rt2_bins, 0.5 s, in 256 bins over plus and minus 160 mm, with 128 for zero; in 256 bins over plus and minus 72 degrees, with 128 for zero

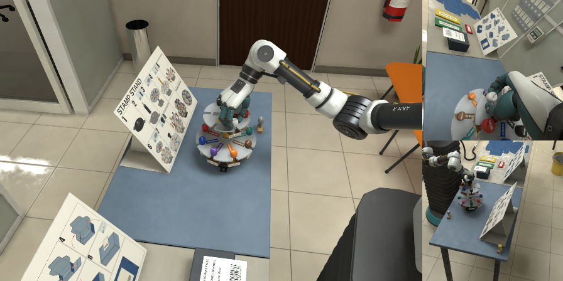R 507 -341 223, 2 3 -100, 48 88 4, 24, tips 15 28 123, 23 67 125, 5 67 125, -10 43 56, -22 42 51. Base. Camera 291 373 888, 27 -65 -71, -93 -37 -1

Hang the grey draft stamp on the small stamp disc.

0 118 95 166 125 130 102 164 128 123 129 129 131 128 129 131 128 128 126 133 128 126 133 128 128 128
